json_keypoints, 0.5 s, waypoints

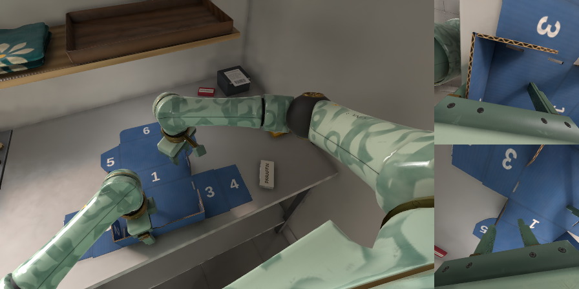R 524 -117 97, 16 -2 -99, -53 84 -10, 47. L 406 47 13, 3 0 -100, 100 -9 3, 94. Base. Camera 134 -36 621, 55 -29 -78, -47 -88 0
{"right": {"points": [504.1, -114.3, 214.9, 541.6, -144.8, 100.0, 506.1, -88.3, 93.0]}, "left": {"points": [402.6, 46.7, 133.4, 462.3, 41.2, 14.9, 349.1, 51.8, 12.0]}, "base": [0.0, 0.0, 0.000]}

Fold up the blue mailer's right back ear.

{"right": {"points": [521.0, -139.3, 208.8, 583.8, -154.2, 91.8, 470.0, -125.5, 86.1]}, "left": {"points": [407.0, 46.3, 124.5, 460.9, 41.7, 3.2, 347.8, 52.6, 5.8]}, "base": [0.0, 0.1, 0.001]}
